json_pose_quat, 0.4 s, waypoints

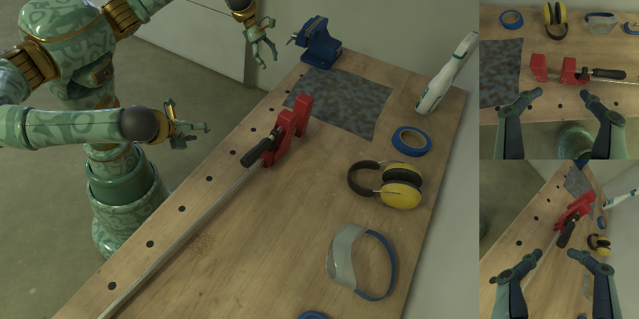R 499 -36 1107, 18 74 -65, 67 39 63, 27, tips 0 -24 97, 0 13 94. L 499 262 1133, 66 -8 -75, -8 -100 3, 41, tips 0 29 97, 0 -23 97. Camera 820 -404 1614, -32 54 -78, 83 55 4
{"right": {"position": [0.499, -0.036, 1.107], "rotation": [0.074, -0.364, -0.831, -0.414], "gripper": 0.027, "thumb": [0.000, -0.024, 0.097], "index": [0.000, 0.013, 0.094]}, "left": {"position": [0.499, 0.262, 1.133], "rotation": [0.028, 0.934, -0.034, 0.355], "gripper": 0.041, "thumb": [0.000, 0.029, 0.097], "index": [0.000, -0.023, 0.097]}}

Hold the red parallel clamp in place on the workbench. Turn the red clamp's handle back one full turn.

{"right": {"position": [0.540, -0.008, 1.039], "rotation": [0.198, -0.452, -0.674, -0.549], "gripper": 0.046, "thumb": [0.000, -0.028, 0.096], "index": [0.000, 0.028, 0.096]}, "left": {"position": [0.535, 0.306, 1.059], "rotation": [0.027, 0.862, -0.047, 0.505], "gripper": 0.051, "thumb": [0.000, 0.031, 0.097], "index": [0.000, -0.031, 0.097]}}
